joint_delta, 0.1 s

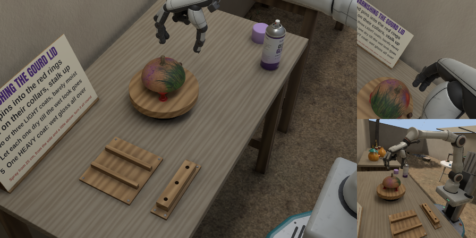R joints 13 11 86 4 55 -38, 706 -68 1031, 3 7 -100, 100 6 3, 85, tips 21 14 176, 34 119 178, 9 120 178, -14 57 94, -30 56 84. Torso joints 367. Base. Camera 167 902 1920, 33 -58 -74, -87 -49 0

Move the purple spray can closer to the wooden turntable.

R572500502563571353509t500496500i500504500m500504500r500500500l500500500 B500500500
